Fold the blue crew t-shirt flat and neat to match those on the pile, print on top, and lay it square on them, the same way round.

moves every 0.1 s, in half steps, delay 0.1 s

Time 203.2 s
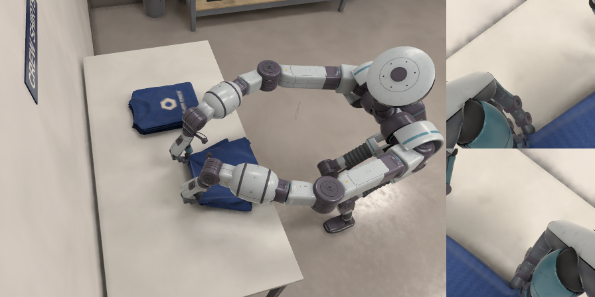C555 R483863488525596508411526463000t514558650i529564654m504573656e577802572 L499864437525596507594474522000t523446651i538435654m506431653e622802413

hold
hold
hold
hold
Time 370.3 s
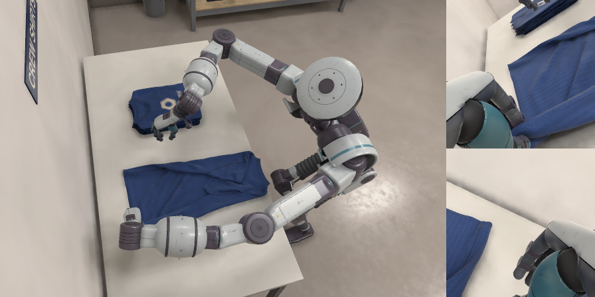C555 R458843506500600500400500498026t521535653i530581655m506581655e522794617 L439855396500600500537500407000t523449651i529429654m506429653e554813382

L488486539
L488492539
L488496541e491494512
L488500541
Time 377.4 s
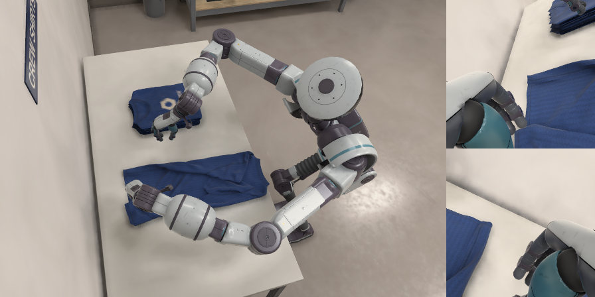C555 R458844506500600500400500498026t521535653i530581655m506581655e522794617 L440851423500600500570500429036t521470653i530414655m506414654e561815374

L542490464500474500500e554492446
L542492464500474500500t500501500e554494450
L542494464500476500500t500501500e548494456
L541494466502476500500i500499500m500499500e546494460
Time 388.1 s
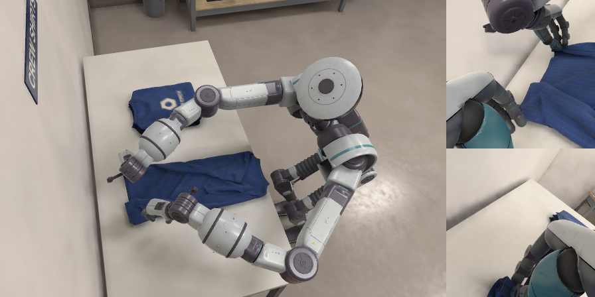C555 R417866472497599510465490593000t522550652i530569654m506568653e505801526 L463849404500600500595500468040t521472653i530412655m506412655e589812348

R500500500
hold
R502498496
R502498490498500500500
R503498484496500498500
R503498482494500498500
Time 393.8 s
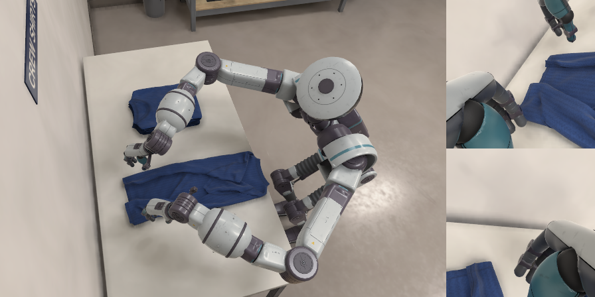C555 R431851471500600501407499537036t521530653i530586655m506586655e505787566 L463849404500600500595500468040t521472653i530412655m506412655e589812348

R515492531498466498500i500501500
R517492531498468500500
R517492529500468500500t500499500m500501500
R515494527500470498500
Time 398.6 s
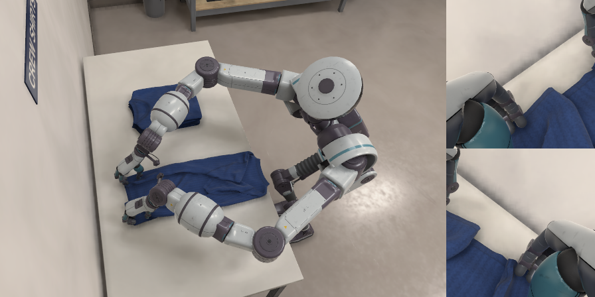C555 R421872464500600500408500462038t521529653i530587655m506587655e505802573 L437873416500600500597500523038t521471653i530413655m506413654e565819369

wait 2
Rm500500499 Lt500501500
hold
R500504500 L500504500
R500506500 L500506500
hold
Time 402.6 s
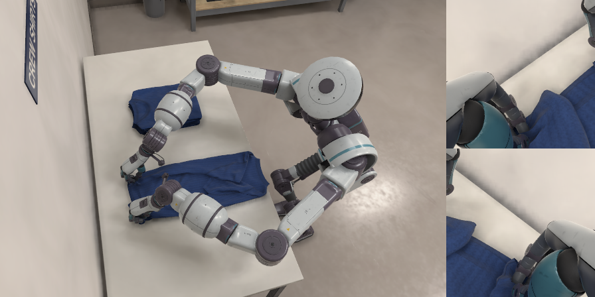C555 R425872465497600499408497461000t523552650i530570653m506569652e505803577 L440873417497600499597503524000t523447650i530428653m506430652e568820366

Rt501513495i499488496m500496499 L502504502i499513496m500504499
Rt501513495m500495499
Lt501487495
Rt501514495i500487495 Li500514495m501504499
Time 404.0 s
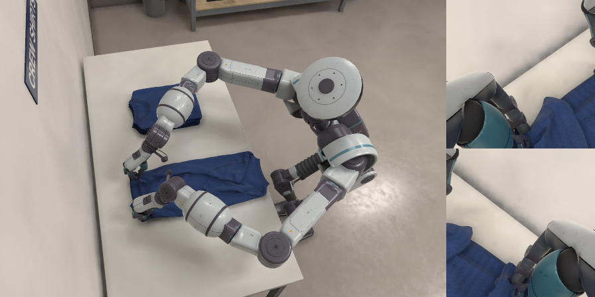C555 R428866466497600499408497461000t522553651i530569654m506566654e506800581 L444867418496600499597504524000t522447651i531429654m506433653e570818364

R510476504i500486494 L510478504
R510482504 L510482504
R506490502 L506490502m500505498
Ri499486495
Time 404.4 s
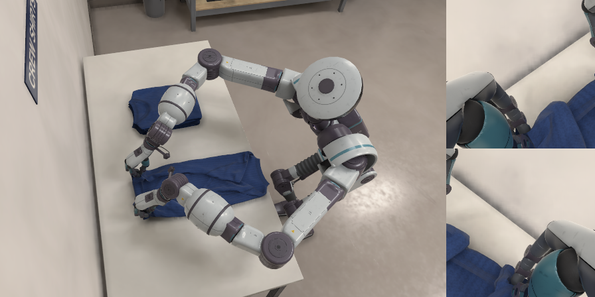C555 R431861467497600499408497462000t522553651i531568654m505566653e507797583 L447862418496600499597504524000t522447651i531429654m506433653e571815362

hold
hold
hold
hold
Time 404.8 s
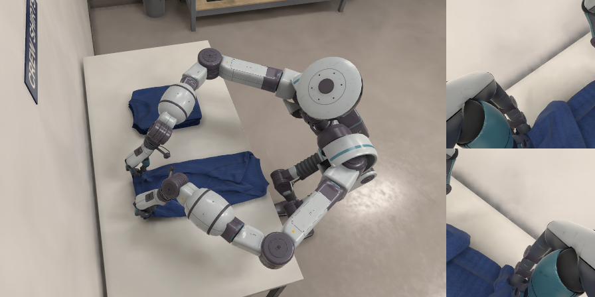C555 R431861467497600499408497462000t522552651i531567654m505566653e507797583 L447862418496600499597504524000t522447651i531429654m506433653e572815362

hold
R506494502 L506492502
R514486505 L514486505
R522478507 L522478507
R524476509e507478518 L526476507
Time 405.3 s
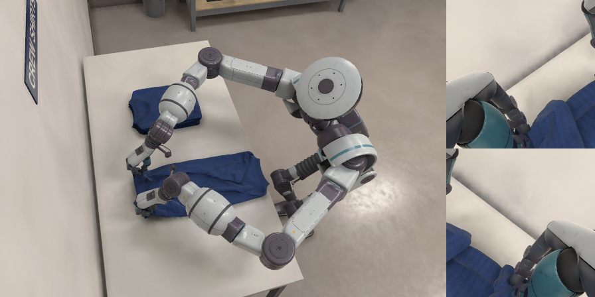C555 R433859468497600499408497462000t522552651i531567654m505566653e507796584 L449860419496600499597504524000t522447651i531429654m506433653e572814361

R526474509e507480518 L526474507
R528472509e507482518 L528474509
R530470509 L528470509
R531468511 L532468509
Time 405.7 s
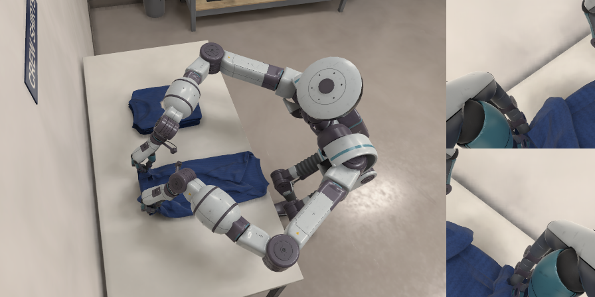C555 R438853469497600499408496462000t522552651i531567654m505566653e509793587 L454855421496600499597504524000t522447651i531429654m506433653e575812359

R532468511 L532466511
R532468511 L532468511e512480489
R532468511 L532470511500502498500e512478489
R532470511 L532470509
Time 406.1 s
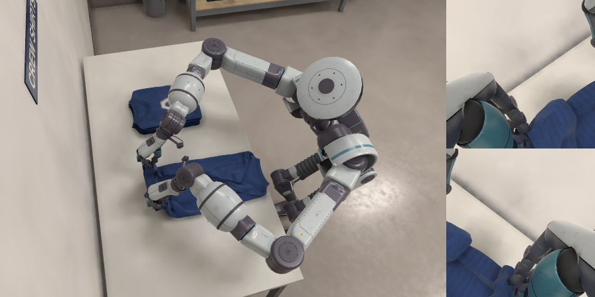C555 R445847471497600499408496462000t522552651i531567654m505566653e510790592 L461848423496600499597504524000t522447651i531429654m506433653e577809356

R532470509 L530470509
R530470509 L529470511
R526472507 L528474509
R524476507 L524476507
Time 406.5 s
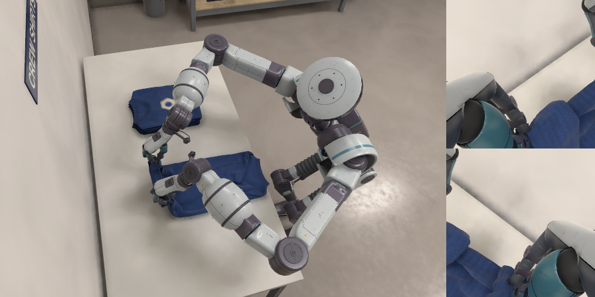C555 R452840473497600499408496462000t522552651i531567654m505566653e512787595 L468842425496600499597504523000t522447651i531429654m506433653e580806354

R520480507 L520480505
R516484505 L518482505
R510490504 L510490504
hold
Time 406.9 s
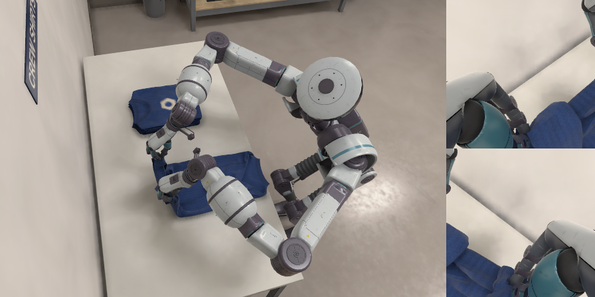C555 R456836475497600499408496462000t522552651i531567654m505566653e514785598 L472837426496600499597504523000t522447651i531429654m506433653e582804353

hold
hold
hold
hold
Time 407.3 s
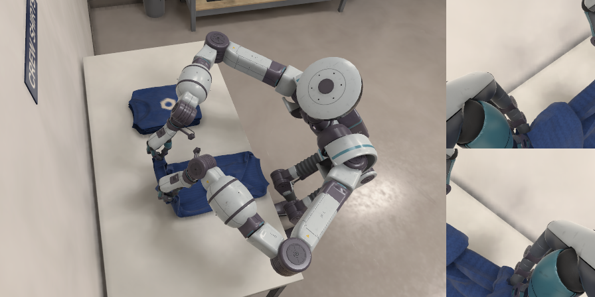C555 R456836475497600499408497462000t522552651i531567654m505566653e514785598 L472838426497600499597503523000t522447651i531429654m506433653e582804353

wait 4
R508492502 L508492502
R516484505 L516484503
R522476509 L524476505e510482494
R527474511 L526472507
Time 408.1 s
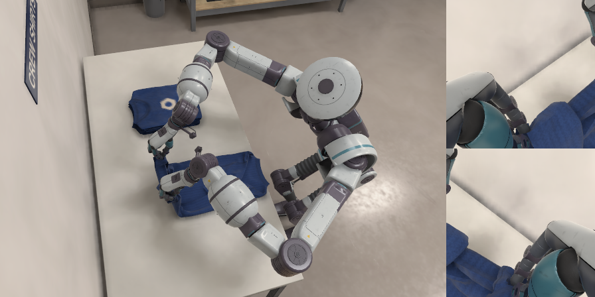C555 R458834475497600499408497462000t522552651i531567654m505566653e514784599 L474836426497600499597504523000t522447651i531429654m506433653e582804353

R527470511e511478514 L528468507
R529468511 L530468507
R531466511 L532468505
R533466513 L534468506
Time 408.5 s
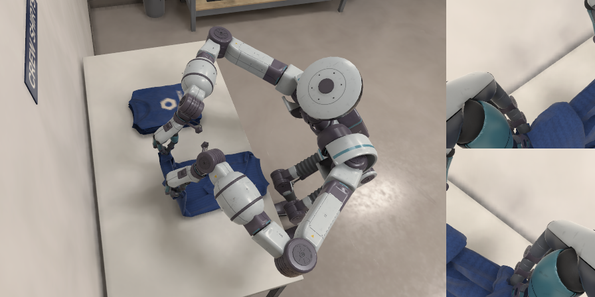C555 R464828478497600499408496462000t522552651i531567654m505566653e516780602 L480829428496600499597504523000t522447651i531429654m506433653e585800351

R531466513 L532466509
R531468513 L532468509
R529470511 L528470507
R526472509 L526472505
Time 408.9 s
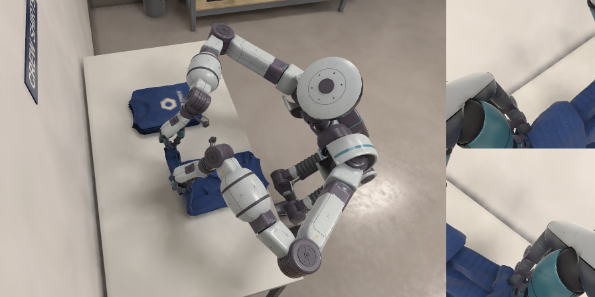C555 R471821480497600499408496462000t522552651i531567654m505566653e518778605 L487822429496600499597504523000t522447651i531429654m506433653e587797350

R522476507 L522476505e508478498
R518482507 L520480503e508480498
R510488506 L512488503e500490502
hold
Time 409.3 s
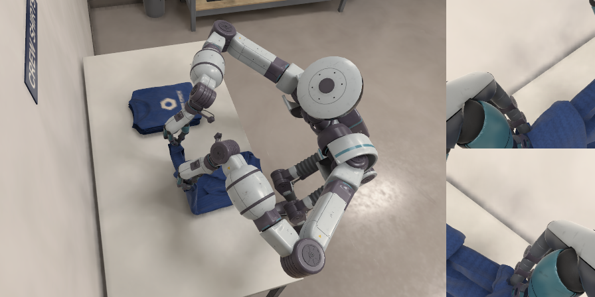C555 R475816482497600499408496462000t522552651i531567654m505566653e520775607 L492817430496600499597504523000t522447651i531429654m506433653e589794349

hold
Li498515494
hold
Lt502484494
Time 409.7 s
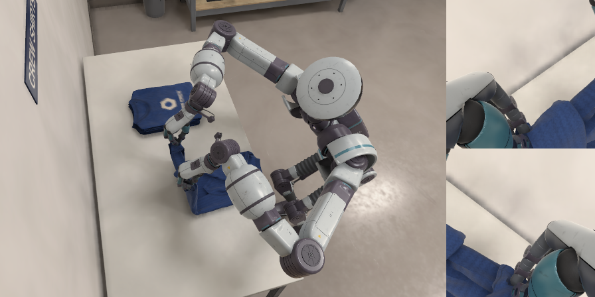C555 R475816482497600499408497462000t522552651i531567654m505566653e520775607 L491817430497600499597503523000t522447651i530429654m506433653e589794349

L502498500
R500500498
hold
hold
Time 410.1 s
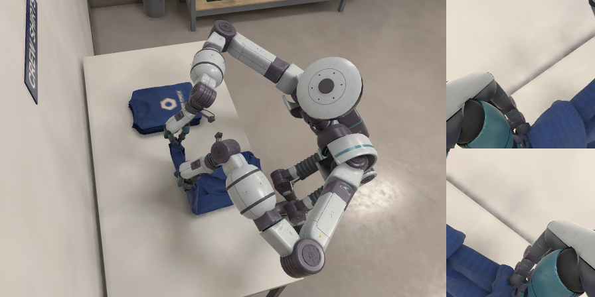C555 R475816481497600499408497462000t522552651i531567654m505566653e520775607 L492817430497600499597503523000t522447651i529429654m506433653e589794349

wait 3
R506510504 L508510502
R514520505502500498500 L514522501500500498500
R520530507 L520532503500500496500
R520532507502500496500 L522534503502500496500
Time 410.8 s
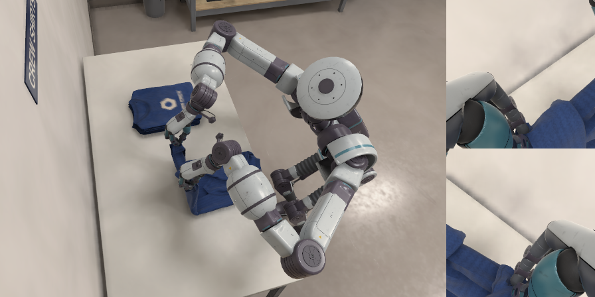C555 R477818482498600499408497462000t522552651i531567654m505566653e520776607 L493819430497600499597503523000t522447651i529429654m506433653e589795348

R520534507 L520532503502500496500
R516528505e502506506 L516524503
R510516504500500498500e502500502 L510516504
hold
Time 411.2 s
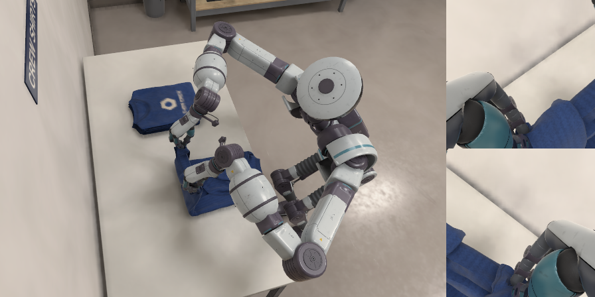C555 R481825483499600500408499462000t522552651i531567654m505566653e521778609 L497826431499600500597501523000t522447651i529429654m506433653e591798347

hold
hold
hold
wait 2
B496500500
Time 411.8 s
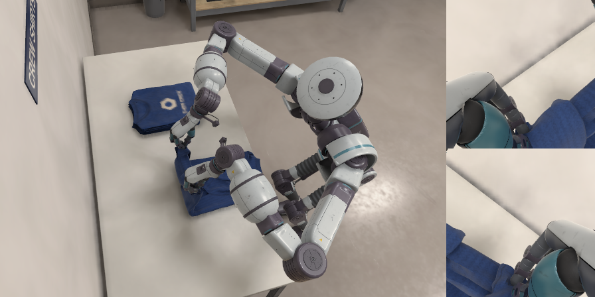C555 R481825484500600500408500462000t522552651i531567654m505566653e521778609 L498827431500600500597500523000t522447651i529429654m506433653e591798347

B485500500
L504498500 B470500499
L510492502500500500500 B456500499
L512490503 B446500499
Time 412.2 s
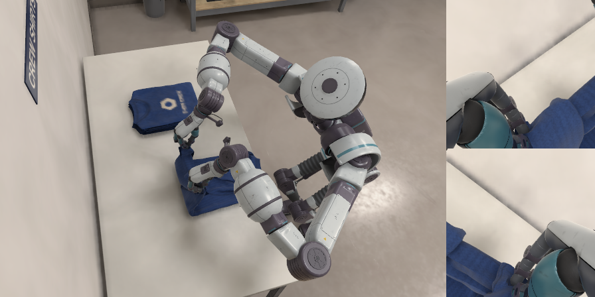C555 R488826486501600500408501462000t522552651i531567654m505566653e526778611 L504828433500600500597500523000t522447651i529429654m506433653e597798348

B441500499
B442500499
B448500499
B458500499
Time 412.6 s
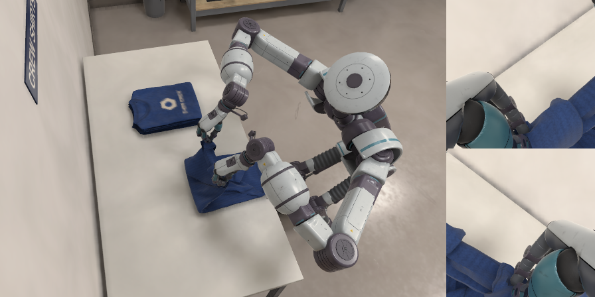C555 R512825494500600500408500462000t522552651i531567654m505566653e549778618 L529826441500600500597500523000t522447651i529429654m506433653e619798355

B473500499
B489500500
hold
hold
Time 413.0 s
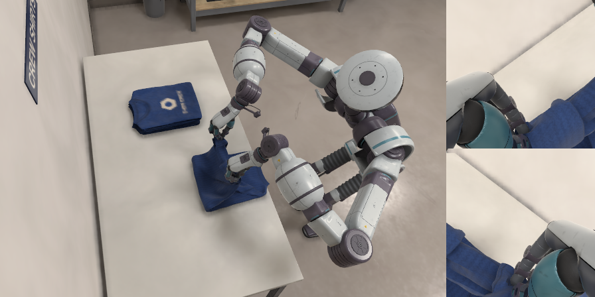C555 R523825497499600500407499462000t522552651i531567654m505566653e562778622 L539826444499600500597501522000t522447651i529429654m506433653e631798359

hold
hold
hold
hold
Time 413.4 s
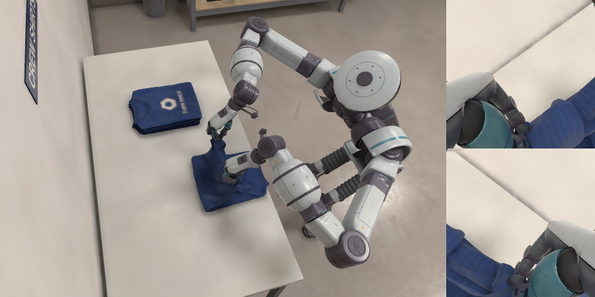C555 R521825496500600500407500462000t522552651i531567654m505566653e561778622 L537826444500600500597500522000t522447651i529429654m506433653e630798359

hold
hold
hold
hold
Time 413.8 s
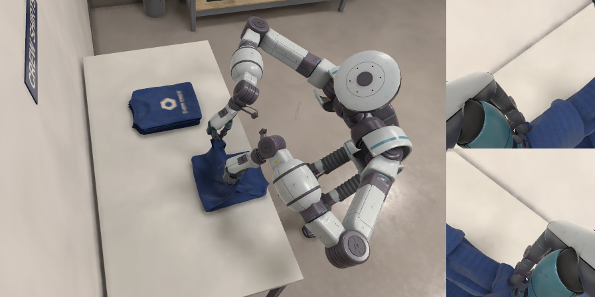C555 R521826496500600500407500462000t522552651i531567654m505566653e561778622 L537827444500600500597500522000t522447651i529429654m506433653e630798359

hold
hold
hold
R506510502 L506510502
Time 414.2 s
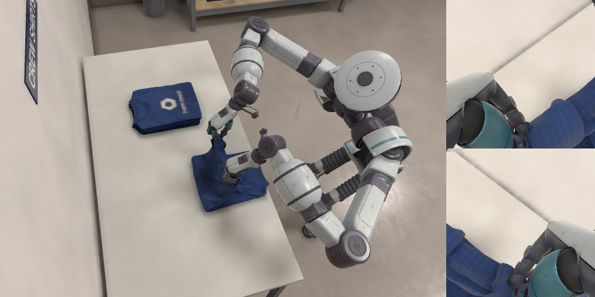C555 R521825496500600500407500462000t522552651i531567654m505566653e561778622 L537827444500600500597500522000t522447651i529429654m506433653e631798359

R512518503 L512520503
R516526503500500498500 L516526503500500498500
R518528503 L518528503
R520534505502500498500 L520534505
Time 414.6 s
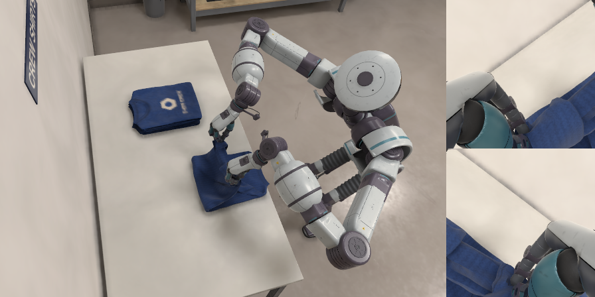C555 R524829497501600500407501462000t522552651i531567654m505566653e561780623 L540830444501600500597499522000t522447651i529429654m506433653e631800358

R522538507 L522538505502498498500
R524540507502500498500 L524540505
R524540505 L524542505500500498500e512514493
R526542505500500498500e502512506 L526544507500500496500e512512493
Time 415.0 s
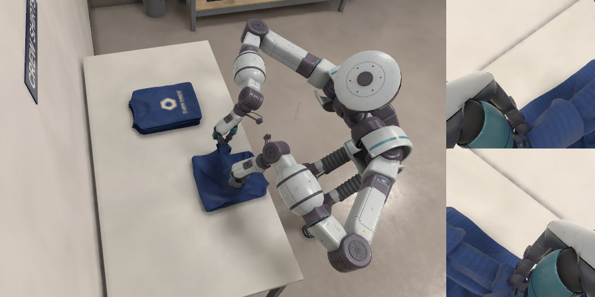C555 R528837498502600501408502462000t522552651i531567654m505566653e561783624 L545839445502600501597498523000t522447651i529429654m506433653e634804357

R526544507500500496500 L526542507e512514493
R524544509 L526542507
R526544509502500498500 L526546507500500498500
R524542507502500498500 L524544507502500496500
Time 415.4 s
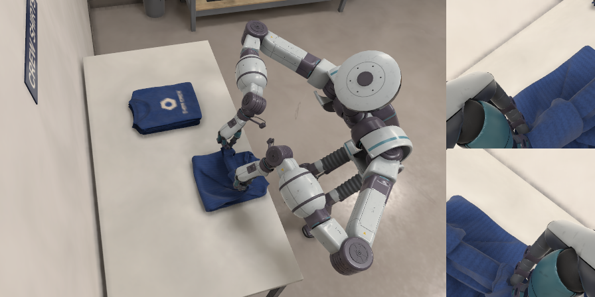C555 R534847499503600501408504462000t522552651i531567654m505566653e562786625 L550848447503600501597497523000t522447651i529429654m506433653e636807356

R524542505 L524542507
R522542507500500496500 L522540507
R524540507 L520538507500500498500
R520534507e500510502 L520536505e508510498
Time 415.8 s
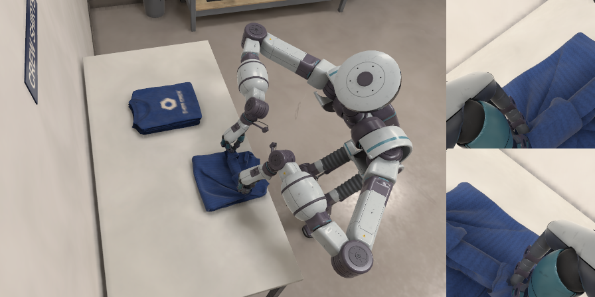C555 R539855501506600502408506462000t522552651i531567654m505566653e562791626 L555856448505600502597495523000t522447651i529429654m506433653e638812355

R518532505502500498500 L518532505500500498500
R516528503 L516528503
R512524503 L514524503502500498500
R506512502 L508514502
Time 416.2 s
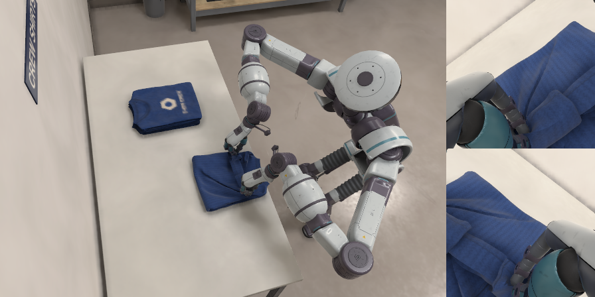C555 R543862502507600502408507462000t522552651i531567654m505566653e561793627 L559863449506600502597494523000t522447651i529429654m506433653e640814354

hold
L500500500
R500500500
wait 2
L498500500
R498502500 L498502500
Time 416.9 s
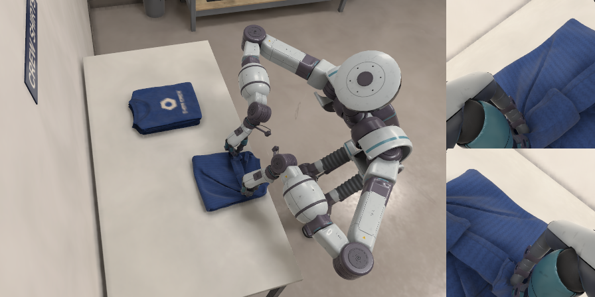C555 R543863502507600502408507462000t522552651i531567654m505566653e561794627 L560864449507600502597493523000t522447651i529429654m506433653e640815354

hold
hold
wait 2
R500506500 L500506500
R500514500500500498500 L500514500500500498500
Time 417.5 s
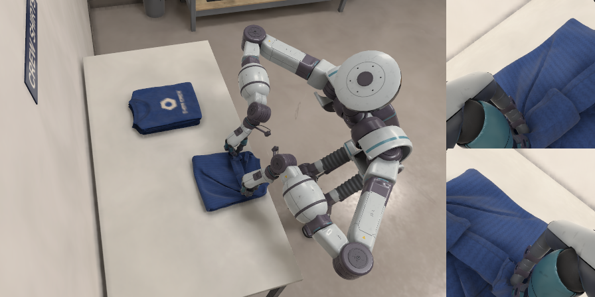C555 R543863502507600502408507462000t522552651i531567654m505566653e561794627 L560864449507600502597493523000t522447651i529429654m506433653e640816354

R500518500 L498518500
R498516500500500498500 L498516500500500498500
R500510502502500498500t501511496i499491497m501497499 L502510500502500496500t502490497i500512496m500503499
R504504502502500498500t500501500i499498499m501502500 L506504500t501501500i500505498m500498500
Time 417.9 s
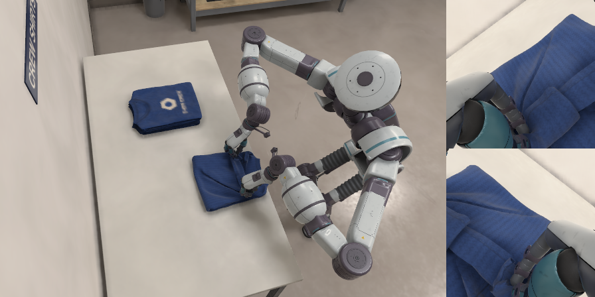C555 R543866502508600502408508462000t522552651i531567654m505566653e561796627 L559867449508600502597492523000t522447651i529429654m506433653e640817354

R506500502500500498500t499490502i499506500m500508501 L506500500t500511502i501498500m500493501
R506498504500500498500t499493502i499503501m500504501 L506500502500500498500t500509502i501500500m500496501
R506498504502500496500t500491502i500506501m500506501 L506498502t500511502i500495501m500494501
R504498504t500497500i500503500m500502500 L506498502500500498500t500504501m500498500
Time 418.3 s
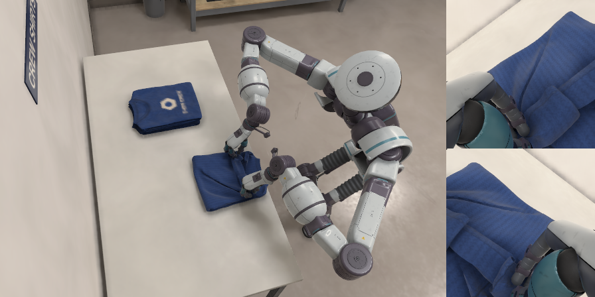C555 R544866502509600503408510462005t521546653i530571654m506571654e561796627 L561868450509600503597490523006t522455653i530428654m506428654e640817354

R504500502t500495500i500506500m500505500 L506500500502500496500t500505500i500493500m500495500
R506498504500500498500t500500499i500502500m500501500 L506500502t500501500i500497500m500499500
R506498504t500497500i500505500m500503500 L506500502t500503500i500495500m500497500
R504498504500500498500i500503500m500501500 L506500502500500498500
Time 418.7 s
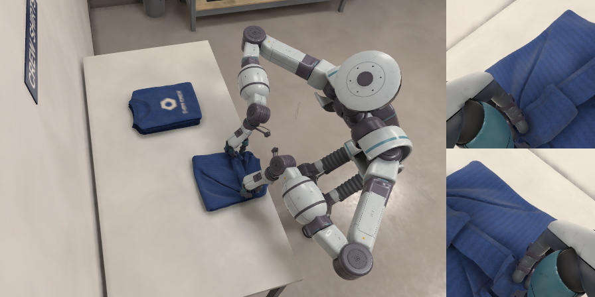C555 R546866503511599503408512462014t521541653i530576655m506576655e562795627 L562867450511599504597488523017t521460653i530422655m506424654e641817354

R504500502502500496500t500495500i500507500m500504500 L506500502t500505500i500494499m500495500
R504498502t500498500i500503500m500502500 L506498502500500496500t500501500i500497500m500498500
R502490500t500496500i500506500m500504500 L504490500t500504500i500495500m500496500e498484498
R502480500500500498500t500498500i500503500m500502500 L500480500502500496500t500502500i500497500m500498500
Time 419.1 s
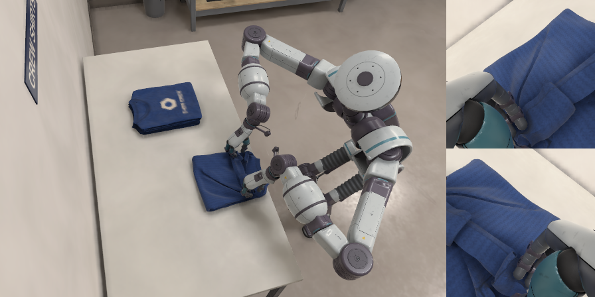C555 R547866504513599504409514462022t521538653i530581654m506579655e562795628 L563867450513599504596487523025t521464653i530417654m506420654e640817354

R500474500502500496500t500495500i500504500m500505500e500480496 L498472500502500496500t500506500i500495500m500495500
R496472498502500496500t500497500i500499500m500502500e500478496 L496470500502500496500t500502500i500499500m500498500
R494474496502500494500t500495500i500501500m500505500 L494474498502500496500t500505500i500499500m500496500
R494478496502500494500t500498500i500499500m500502500 L490478498502500496500t500502500i500501500m500498500
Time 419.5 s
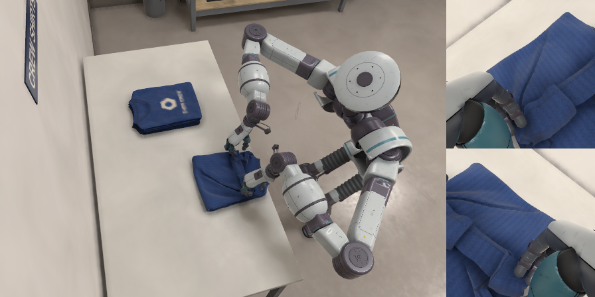C555 R547861504515599505409516462030t521533653i530585654m506583655e562792627 L564862450516599505596484523034t521468653i530412654m506416654e639813354

R494490496502500494500t500495500i500504500m500505500 L490490498502500494500t500505500i500497500m500495500
R488494495502500496500t501498500i500501500m500501500 L486494499502500494500t500502500i500499500m500499500
R482498493502500496500t501496500i500504500m500504500 L480500497t500504500i500497500m500496500
R476500491502500496500t500499500i500501500m500501500 L474502495500500496500t500502500i500499500m500499500
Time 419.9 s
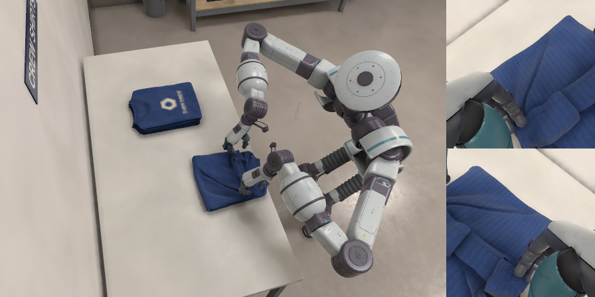C555 R545858503519598506410520462038t521529653i530587655m506587655e561790626 L561859450519598506595480523040t521472653i530411654m506412654e638812355

R471502489t500496500i500505500m500504500 L470502495500500496500t500505500i500496500m500496500
R471502489500500496500t500498500i500502500m500501500 L468500493502500496500t500501500i500499500m500499500
R474502491t500495500i500504500m500504500 L470500493t501504500i500496500m500496500
R478500491500500498500t500493500i500506500m500506500 L474502495500500498500t501506500i500494500m500494500
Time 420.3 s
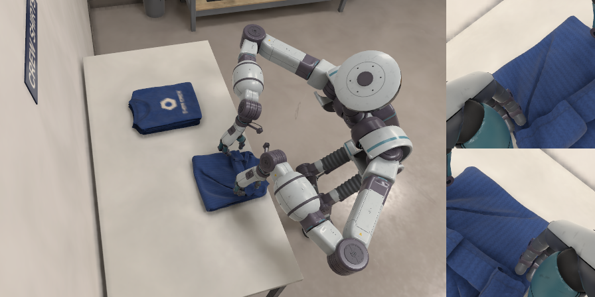C555 R540858501522597507410523462044t521526653i530591655m506590655e560791623 L555859449522597507595477523047t521476653i530408654m506408654e635812357

R488500495t500492500i500507500m500507500 L484502497t500506500i500494500m500494500
Rt500495500m500505500 L494500498500500500500t500504500
hold
hold
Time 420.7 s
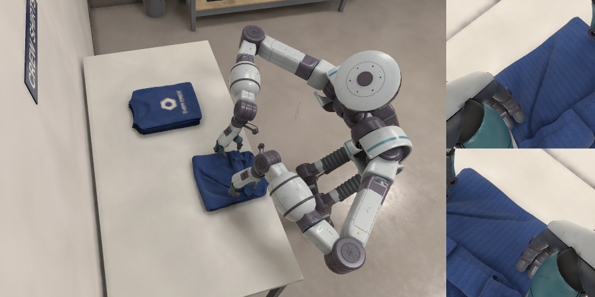C555 R536858500523597507410524462059t521518653i530597655m506597655e559791622 L552859448524597507594476522059t521481653i530402654m505402655e633812358

hold
hold
R500508500e500496498 L502508500
R502514500 L502514502
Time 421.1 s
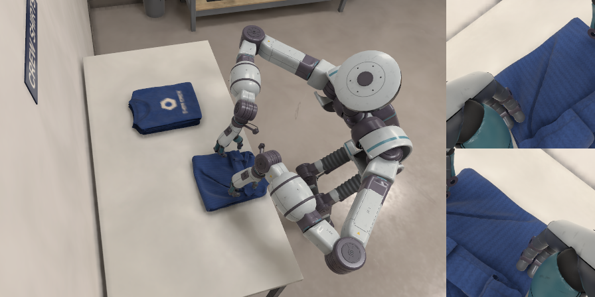C555 R537858500523597507410524462060t521518653i530598655m506598655e559791622 L552859448523597507594476522060t521482653i530402654m505402655e633812358

R504518502 L504518502
R506518502 L506518502
R508518504 L508518502
R510518504 L510518504
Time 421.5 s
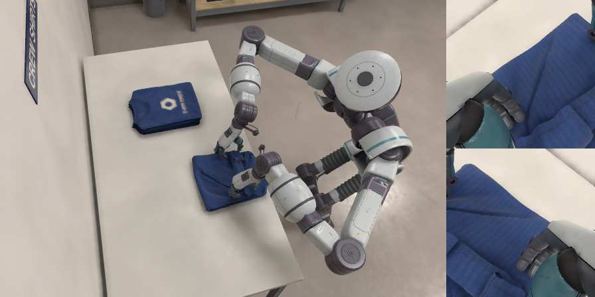C555 R537861500523597507410524462060t521518653i530598655m506598655e559792622 L553863449523597507594476522060t521482653i530402654m505402655e633814358

R516518505 L516518505e508502496
R520516505 L520516507
R522510507 L522510507
R522506509502500498500 L524506507
